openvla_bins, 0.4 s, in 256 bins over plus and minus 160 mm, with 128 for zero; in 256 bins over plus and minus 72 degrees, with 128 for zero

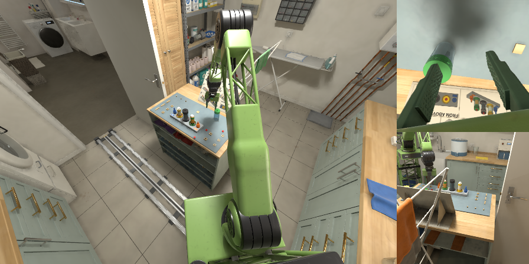R 110 -209 1179, 0 64 77, -96 -20 17, 64. Base. Head -8 50. Camera 1759, 0 -64 -77

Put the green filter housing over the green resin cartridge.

165 127 135 128 102 96 156 128 128 128 128 128
